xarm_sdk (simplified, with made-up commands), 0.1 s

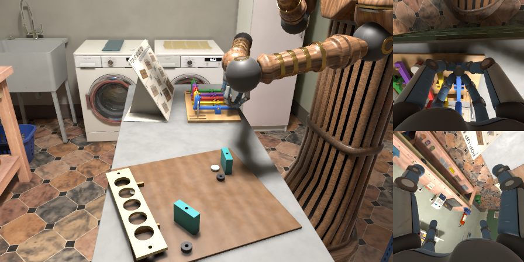R 774 -205 614, 57 3 -82, -1 100 3, 195, tips 0 -110 179, 109 0 179, 0 109 179, -109 0 179. L 384 -165 67, 4 -6 -100, -57 82 -7, 25, tips 0 23 177, 22 -1 177, 0 -21 176, -22 -1 177. Base. Camera 897 1077 611, -23 -85 -46, -97 25 3
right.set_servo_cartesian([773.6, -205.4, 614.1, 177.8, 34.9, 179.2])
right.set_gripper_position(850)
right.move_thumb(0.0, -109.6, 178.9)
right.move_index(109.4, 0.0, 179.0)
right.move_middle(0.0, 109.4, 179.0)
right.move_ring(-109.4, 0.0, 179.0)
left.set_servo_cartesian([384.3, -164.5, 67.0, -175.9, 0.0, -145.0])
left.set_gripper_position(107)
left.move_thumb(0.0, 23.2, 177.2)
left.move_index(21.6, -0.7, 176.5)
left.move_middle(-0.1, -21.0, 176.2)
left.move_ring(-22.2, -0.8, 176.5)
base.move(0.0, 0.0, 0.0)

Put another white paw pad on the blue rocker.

right.set_servo_cartesian([773.6, -205.5, 614.1, 177.8, 34.9, 179.2])
left.set_servo_cartesian([384.2, -164.5, 66.9, -175.9, 0.0, -145.0])
left.set_gripper_position(114)
left.move_thumb(0.0, 24.8, 177.2)
left.move_index(23.3, -0.7, 176.7)
left.move_middle(-0.1, -22.6, 176.3)
left.move_ring(-23.7, -0.8, 176.6)
base.move(0.0, -0.2, 0.0)
